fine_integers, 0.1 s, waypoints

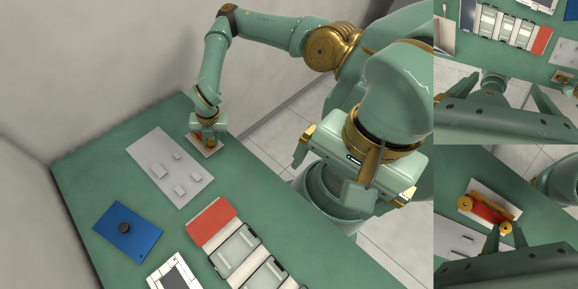R 366 -406 54, 0 -1 -100, -68 74 0, 26. L 409 -52 326, 0 0 -100, 0 -100 0, 110. Base. Camera 629 -62 657, -37 -44 -82, -72 69 -5
36554,-40614,5420,11397,-29252,79,2594,40908,-5169,32602,-31409,-14,15,11000,0,0,0

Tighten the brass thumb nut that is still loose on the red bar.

36511,-40629,5436,1546,-31376,21,1504,40879,-5148,32638,-31412,-14,7,11000,-22,-1,-8
